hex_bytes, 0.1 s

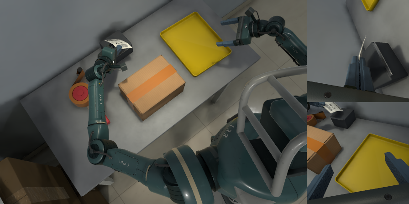R 284 946 622, -82 54 21, 24 0 97, 96. L -158 998 581, 33 48 81, -19 88 -44, 0. Base. Camera 1906, -1 95 32, 100 1 0

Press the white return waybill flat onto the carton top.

8008008008008008001FE800800800800800800F6C800800800
